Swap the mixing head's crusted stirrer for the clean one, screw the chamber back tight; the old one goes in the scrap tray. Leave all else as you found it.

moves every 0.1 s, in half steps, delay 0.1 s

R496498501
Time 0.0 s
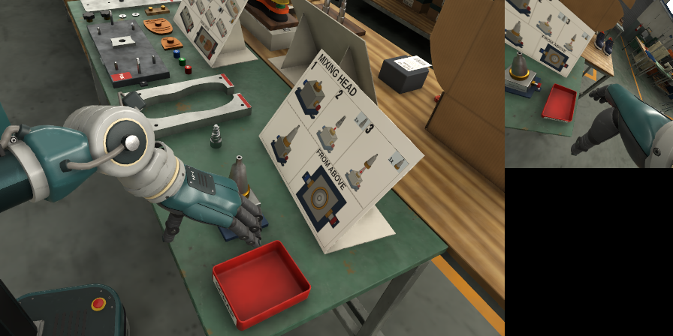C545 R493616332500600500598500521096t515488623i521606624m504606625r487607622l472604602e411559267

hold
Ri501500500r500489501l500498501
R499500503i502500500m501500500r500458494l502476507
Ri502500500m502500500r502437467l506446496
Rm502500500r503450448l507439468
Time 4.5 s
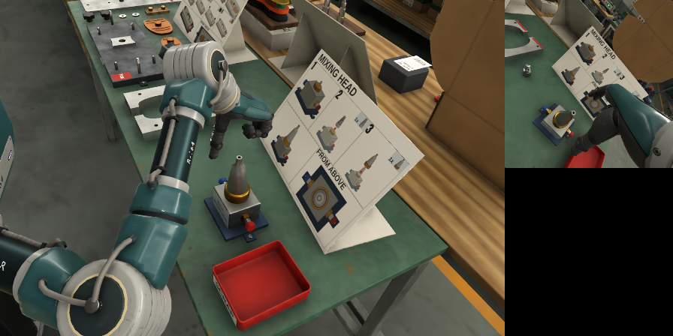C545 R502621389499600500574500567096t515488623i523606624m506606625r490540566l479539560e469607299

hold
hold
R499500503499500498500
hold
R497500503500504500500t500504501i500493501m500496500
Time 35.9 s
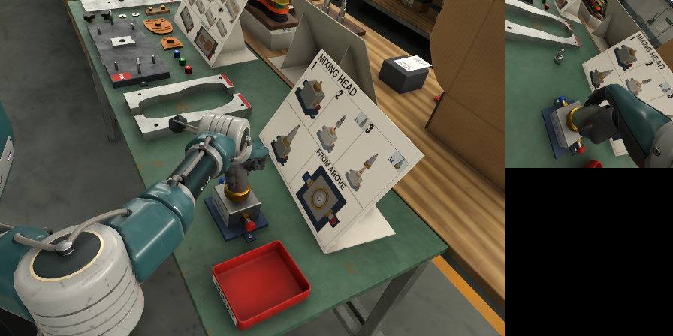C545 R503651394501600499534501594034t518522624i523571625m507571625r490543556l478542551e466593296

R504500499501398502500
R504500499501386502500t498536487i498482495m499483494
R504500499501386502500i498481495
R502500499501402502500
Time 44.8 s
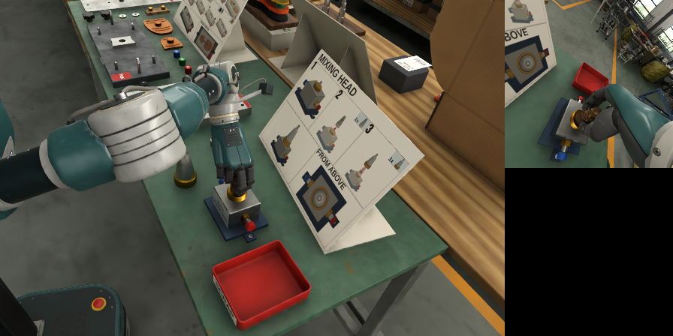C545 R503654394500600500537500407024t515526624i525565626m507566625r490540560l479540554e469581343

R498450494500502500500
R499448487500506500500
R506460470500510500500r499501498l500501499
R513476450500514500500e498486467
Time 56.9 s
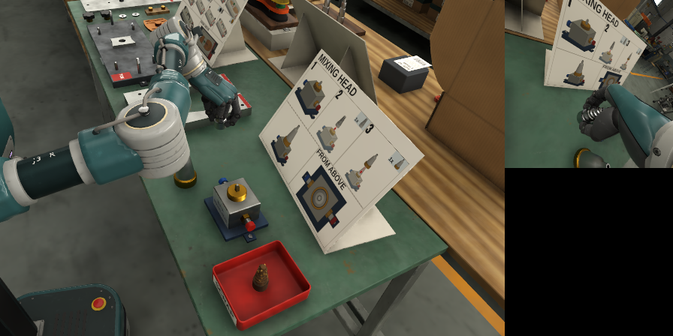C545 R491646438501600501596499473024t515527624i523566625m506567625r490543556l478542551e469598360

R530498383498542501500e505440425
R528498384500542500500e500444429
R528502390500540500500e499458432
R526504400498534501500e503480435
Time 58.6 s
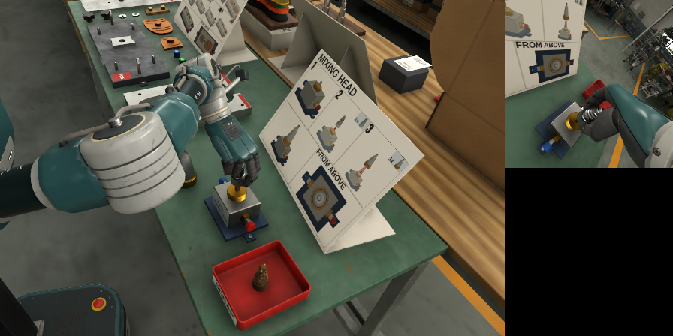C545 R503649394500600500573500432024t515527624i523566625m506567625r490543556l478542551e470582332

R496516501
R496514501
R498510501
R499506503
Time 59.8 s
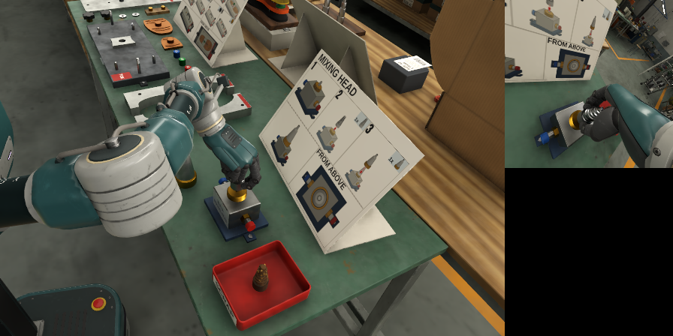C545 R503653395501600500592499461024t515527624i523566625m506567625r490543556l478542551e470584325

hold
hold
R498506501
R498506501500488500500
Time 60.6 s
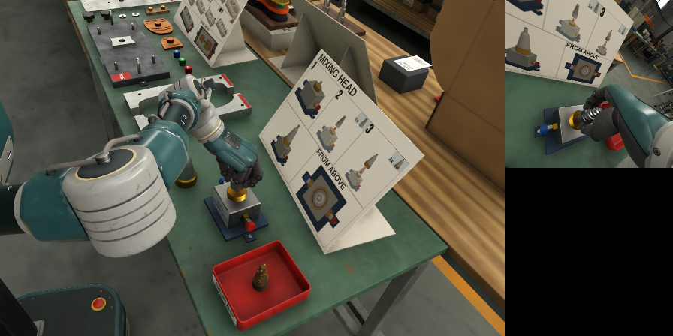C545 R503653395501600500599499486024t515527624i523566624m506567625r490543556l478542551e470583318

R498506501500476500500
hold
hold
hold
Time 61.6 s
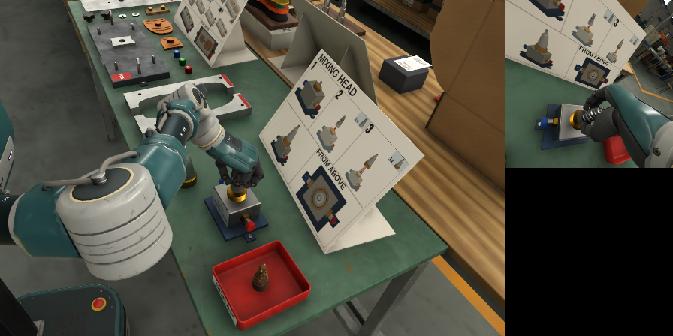C545 R503654395500600500600500502024t514527624i523566625m506567625r490543556l478542551e469585313

hold
hold
R498502501
R498508501500502500500e500498504
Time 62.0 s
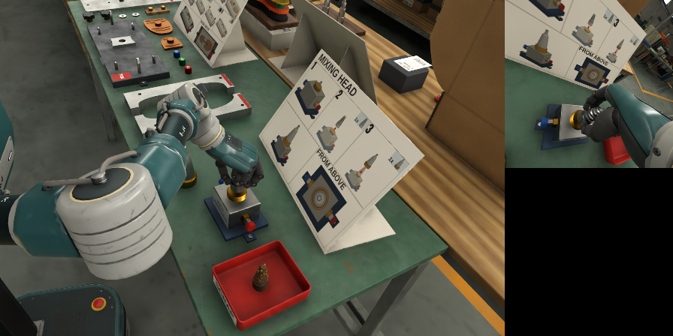C545 R503654395500600500600500502024t514527624i523566624m506567625r490543556l478542551e469585313

R498510501500510500500
R498510501500516500500t503520494
R498506501500508500500
R498506501498490501500
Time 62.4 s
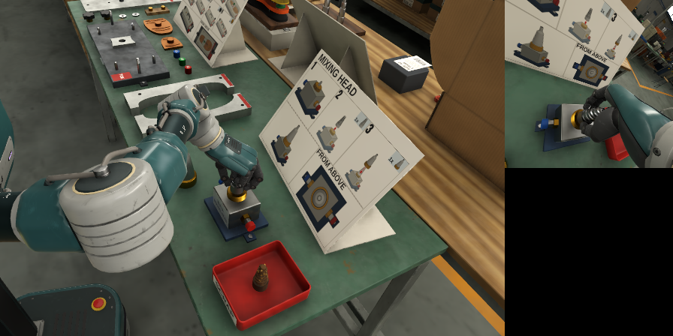C545 R503656395500600501600500495024t514527624i523566624m506567625r490543556l478542551e469585315

R498506501498476501500
R498504501499474498500
R498500501501492497500
R499500503500510500500
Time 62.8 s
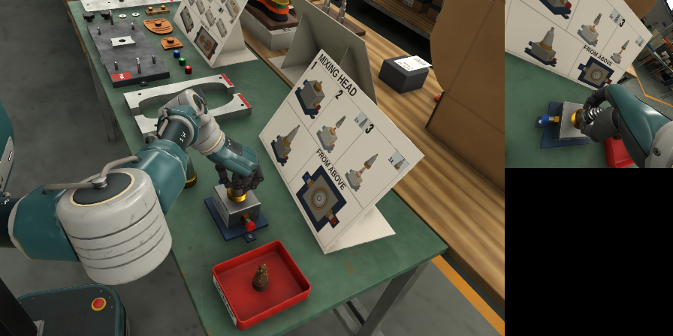C545 R503656394500600500600500508024t515527624i524566625m506567625r490543556l478542551e469586312

R499500503500514500500
hold
hold
Rt502515496i499494499m499492498
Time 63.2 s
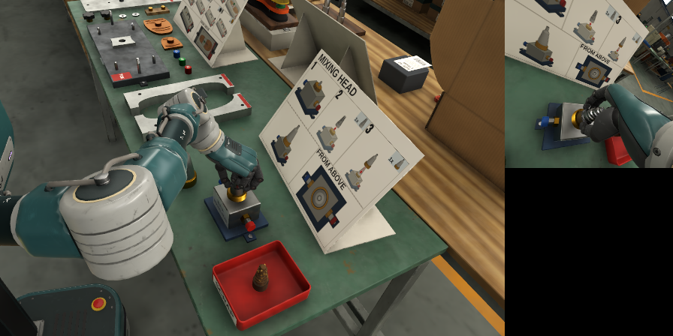C545 R503657395500600500600500502024t515527624i524566624m506567625r490543556l478542551e470586313

R498498501t501505499i500498500m500497499
Rt500499500i500501500m500501500
Rt500499500i500501500
Rt500499500i500502500m500502500
Rt500498500i500503500m500503500
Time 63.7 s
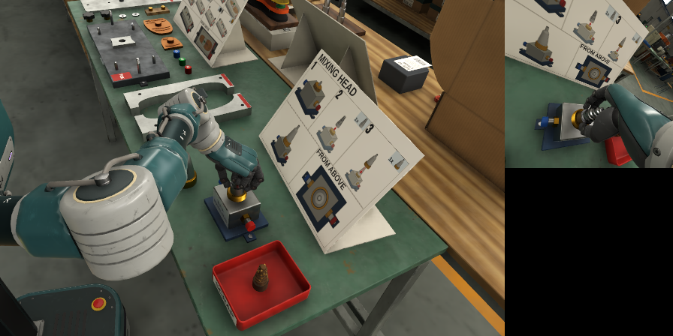C545 R503656394500600500600500502029t515524624i524568625m506569625r490543556l478542551e469586313

Rt500494500i500506500m500506500r500499501l500499501
Rt500491500i500509500m500508500r500499502
Rr500498506l501498505
Rm500504500r500499504l501499503
Rr500499507l501499506
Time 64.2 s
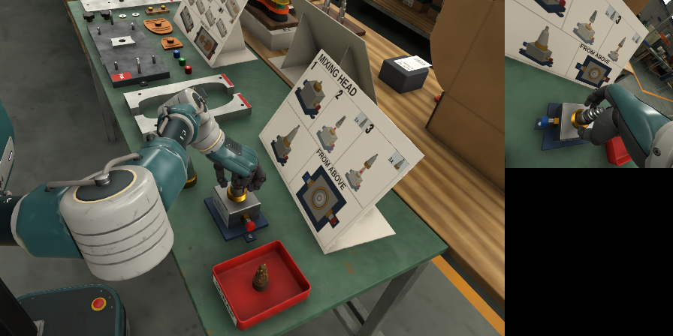C545 R503656394500600500600500501045t515517624i524576625m506577625r490542558l478541553e469586313

R497494503500498500500t500499500i500502500m500502500
R497482503498496501500r500499503l500499504
R498464501499492503500r500500502e492482490
R498442501501488502500e487474484
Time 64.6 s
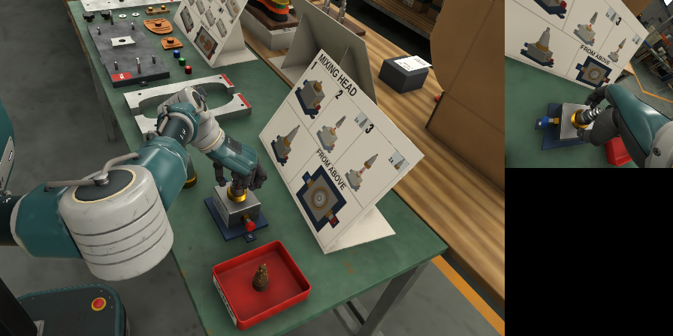C545 R503654395500600500600500503049t515515624i524579625m506579625r490540565l479539559e469584313

R493426505500484500500e484468481
R487420510500482500500e483468485
R474432521500480500500t500495500i500504500m500504500
R455454534500478500500
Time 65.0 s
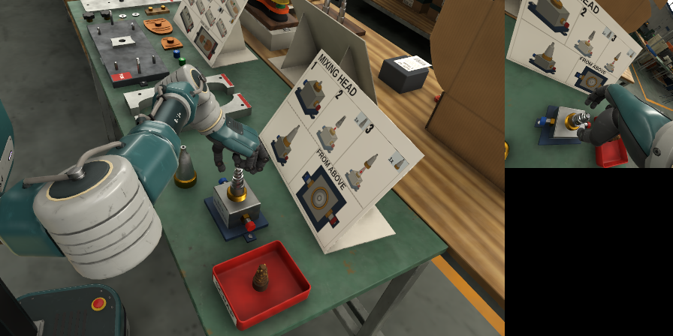C545 R502642395500600500599500513049t515515624i524579625m506580625r490541566l478539560e466579310

R437482548500478500500
R424508557500478500500
R417526562500480500500e508496548
R416536565500480500500e509498557
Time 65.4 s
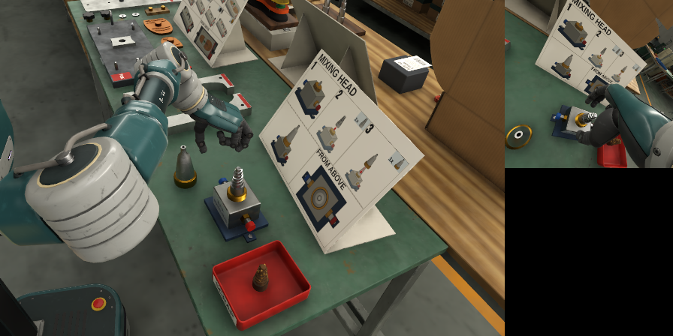C545 R491637404500600500596500528058t515510624i524583625m506583625r490541566l478539560e466576314

R419536561500480500500
R427536554500482500500
R441528542500486500500
R458520531500490500500
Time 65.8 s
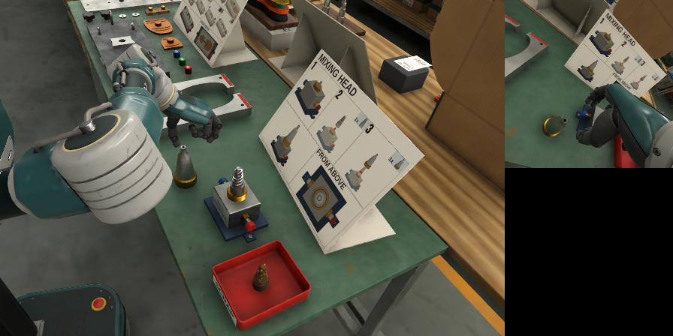C545 R475644416500600500591500540058t515510624i524583625m506583625r490541566l478539560e468576325

R475510518500494500500
hold
hold
hold
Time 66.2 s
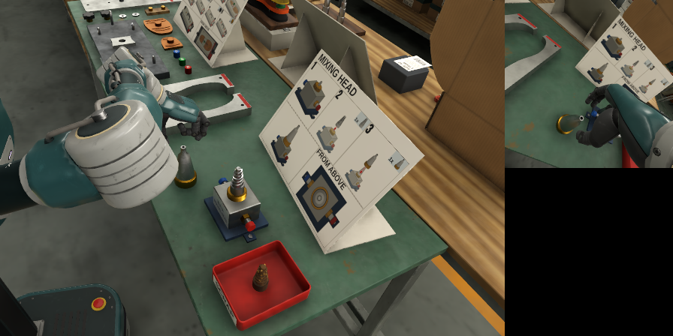C545 R469647420500600500589500545058t515510624i524583625m506583625r490541566l478539560e468577330

R499510503t500503500i500499500m500499500
R499524503t501509500i500496500m500496500r500500499l500500499
R500544500t500503500i500498500m500498500r500499500l501500500
R502558499t500506500i500496500m500497500e511528506
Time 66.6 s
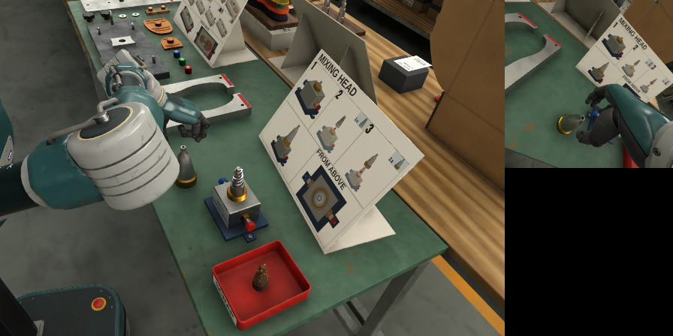C545 R469649420500600500589500545053t515513624i524582625m506582625r490541566l478539559e469579330

R502568499t501516498i499491500m500492499r500500498l500501498e513534510
R501570502t500501500i500499500m500499500r499500500l500501500e513536512
R498562501t500495500i500501500m500500501l500500501e513536510
R498552501t499495501i500498501m500498501r500500501e510532509
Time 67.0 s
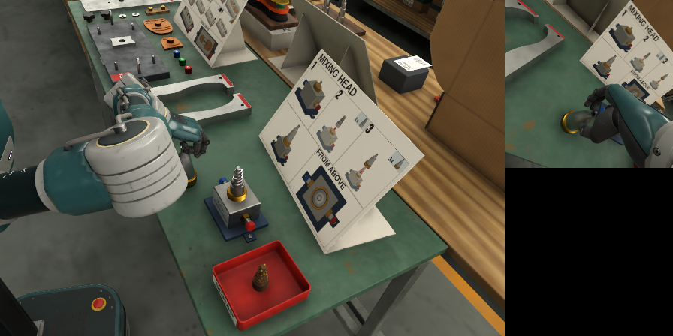C545 R470662419499600500589501545036t516524623i523575625m506576625r490540565l479540558e471585333

R498536501t500498500i500490500m500491500e507522506
R498524501i500495500m500494499
Rt501513498i500496499m500495498r500500499l500500499
Rt502528494i499491498m499491497r500500497l500500497
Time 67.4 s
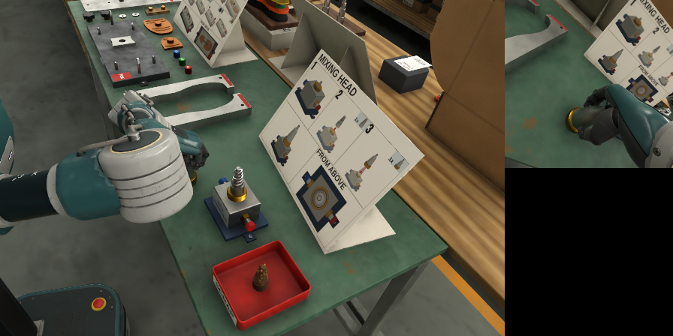C545 R470670419500600500589500545039t515518624i524571625m506572625r490540566l479539560e472590334

Rt504540486i498483495m499484494l501500497
Rt504542484i498480494m499481493r500500497
R501502502r500500497l501501497
Rt504541483i497478493m500479492
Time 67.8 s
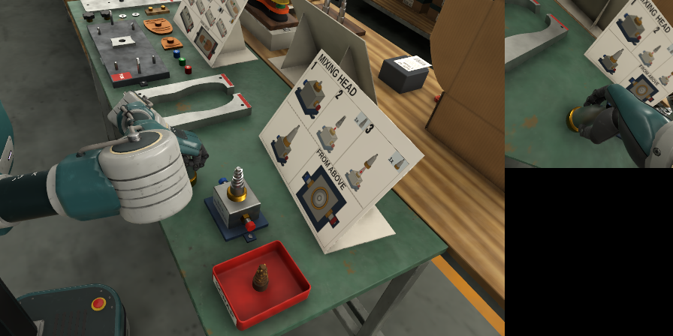C545 R470670419500600500589500545034t515522624i524571625m505571625r490540563l479539557e473590334

Rr500500497l500500498
Rr500500497l500500498
hold
hold
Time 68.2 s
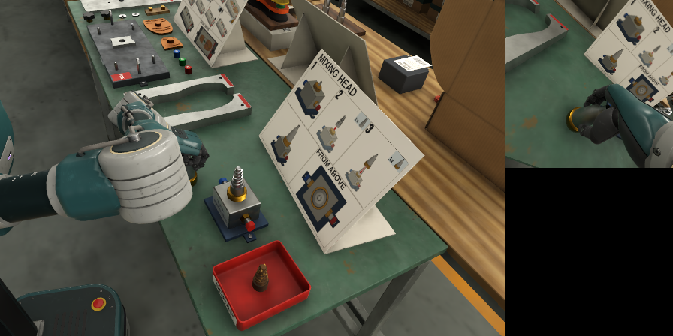C545 R470670419500600500589500545034t515522624i524571625m505571625r491540559l479540553e473590334

R499490503500496500500r500501498l500501498
R499476503500490500500
R500450500502482499500
R500428496501472497500t504541483r499502499l500501499e486458454
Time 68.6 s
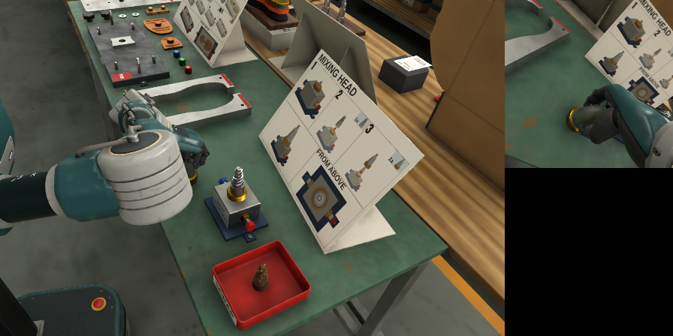C545 R470667420499600500587501549034t515523624i524571625m505571625r491541557l479541551e472589333

R513408489500456500500e481454428
R523404481500442500500e477458412
R533412474501434502500e475468407
R536422471500432500500e479488418
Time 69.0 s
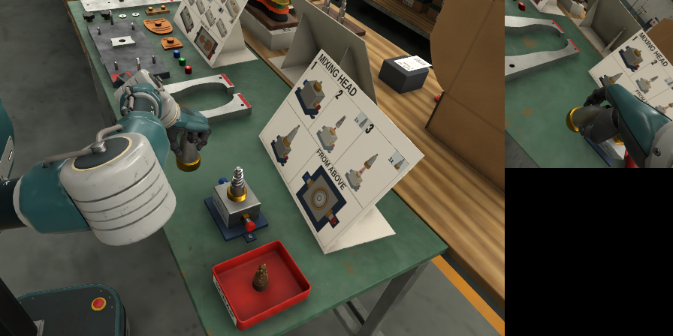C545 R473650416500600500567500574034t515523624i524571625m505571625r490542556l478542551e469581320

R539428472500432500500e489514432
R540430471502432499500e502548445
R540432471503432501500e516578464
R546440463500428500500e525596486
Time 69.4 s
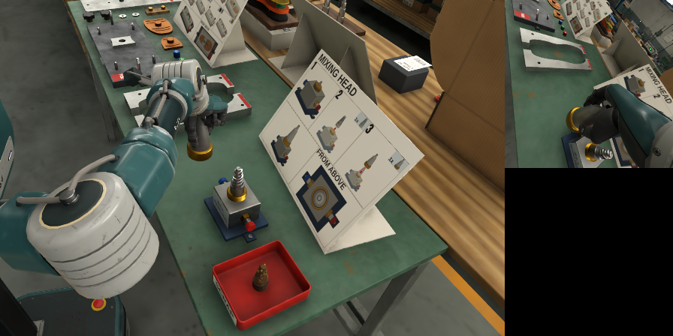C545 R482636410500600500526500596034t515523624i524571625m505571625r490542556l478542551e466582306

R555448455500418500500e526586511
R566462449500412500500
R570480447500414500500
R563496452500426500500
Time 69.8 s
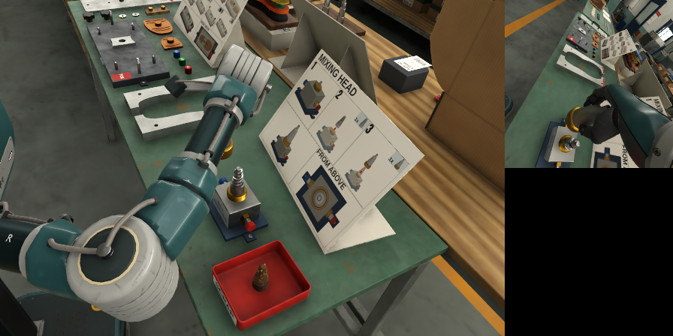C545 R495627401500600501472499596034t514523624i524571625m505571625r490542556l478542551e471598306

R546504465500446500500
R528502478499466498500
R510500492497484499500
hold
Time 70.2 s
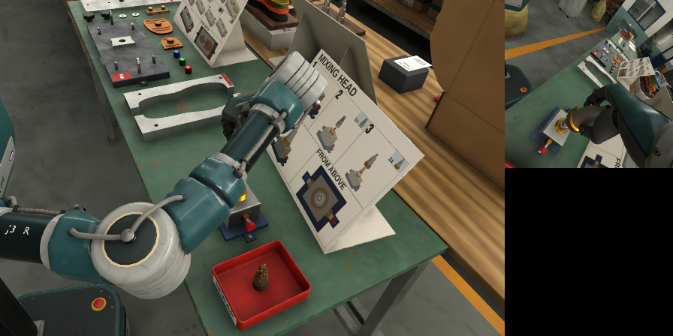C545 R504627394500600501442499581034t514523624i524571625m505571625r490542556l478542551e473602314

hold
R498498501
hold
R496506501
R497516503497500499500
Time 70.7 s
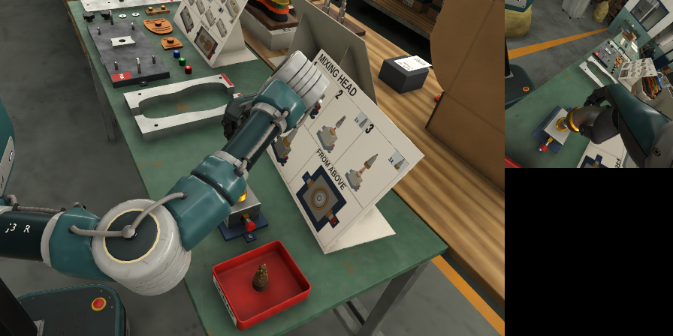C545 R504627394500600500441499581034t514523624i524571625m505571625r490542556l478542551e474602315

R497536503
R497552503e498522490
R498566501e500530489
R499566498e501530491
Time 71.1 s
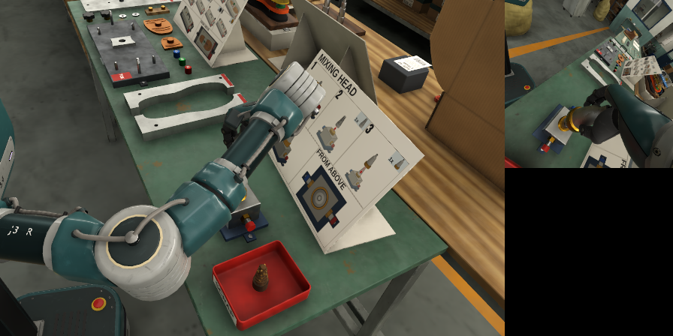C545 R504635394500600499441501581034t514523624i524571625m505571625r490542556l478542551e474605314

R498558501
R496546501
R496532501
R496524501
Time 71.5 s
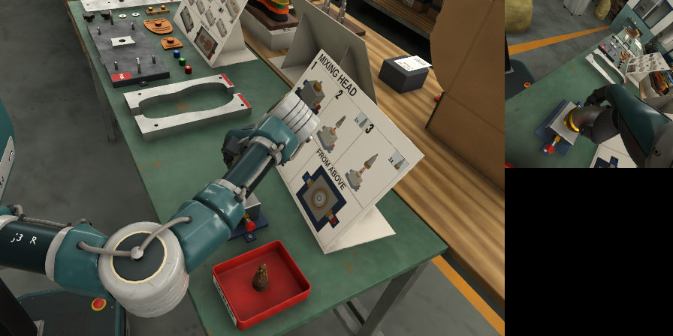C545 R504647394500600499441500581034t514523624i524571625m505571625r490542556l478542551e474611313

R496516501
R498512501
hold
hold
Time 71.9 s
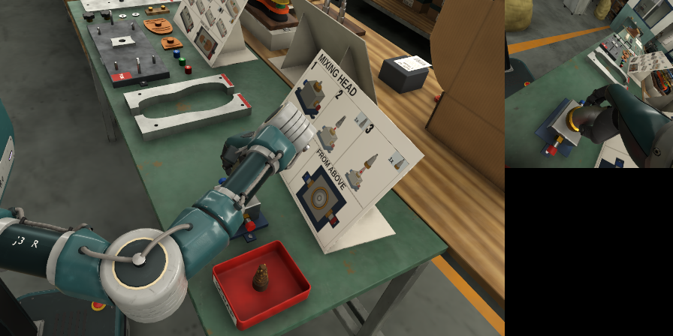C545 R504651394500600500441500581034t515523624i524571625m505572625r490542556l478542551e474613312

R503502501499520498500t504538484m500481492r500501500
R503502501499544498500t504535487i497480494m501482494
R502502499499576498500t503532489i497482495m501484495e483492434
R500502500499600498500t502530490i497483495m500485495e475470424
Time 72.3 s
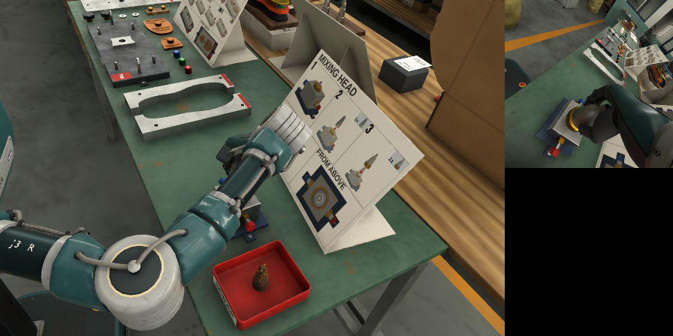C545 R503651394500600500452501588034t516523624i525572625m506572625r490543556l478542551e473613309

R498502501500606500500t502529491m500486496
R499502503500598500500t501528491i497484496e476452449
R499502503500592500500m500487496
R499502503499590498500t502529491
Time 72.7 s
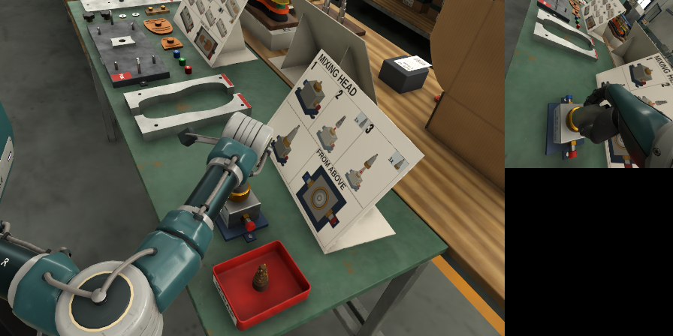C545 R503651394500600499517501599034t516522624i525571625m507571625r490543556l478542551e468606296

R497504503499588498500t503530491e496454506
R497504503499588498500t503531490m499486496
R497504503500594500500
R496504501500602500500
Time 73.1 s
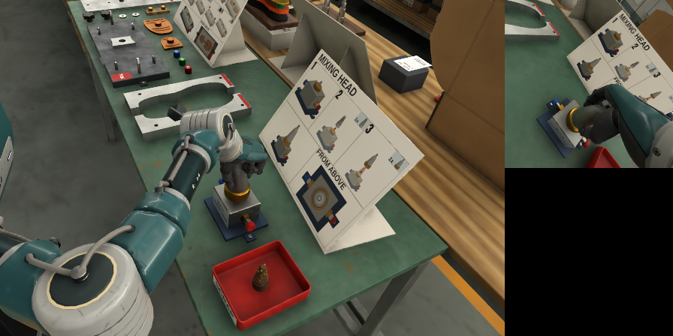C545 R503651394500600499570500571034t515522624i524571625m506571625r490543556l478542551e467597296

R497504503499612498500e522474579
R497504503499620498500
R499502503498626501500e522484612
R499502503498628501500t507531490i497485496e516492618
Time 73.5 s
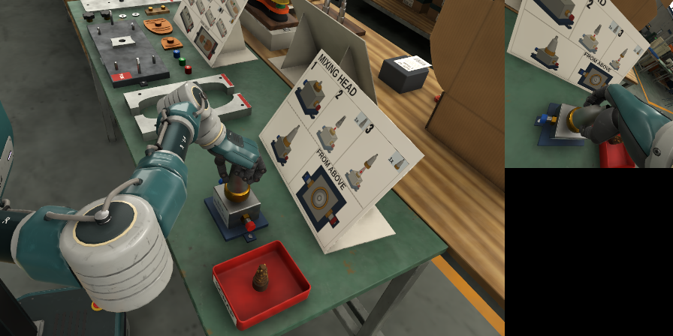C545 R503651394501600500600499504034t513522624i524571625m506571625r490543556l478542551e471592310

R499504503498628501500e501468620
R499502503498626501500e490460619
R499502503498626501500e481458612
R498502501498628501500e480476604
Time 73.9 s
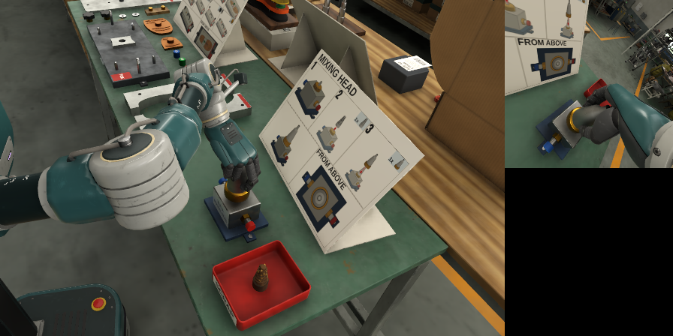C545 R503651394500600500567500425034t513522624i523571625m506571625r490543556l478542551e471586333

R499502503500610500500e485494579
R499500503500580500500t507529491i498485496m500487496e492506550
R497502503500546500500t503514497i499493498m501493498e494504530
R497502503501520502500t500499500i500499500m500499500
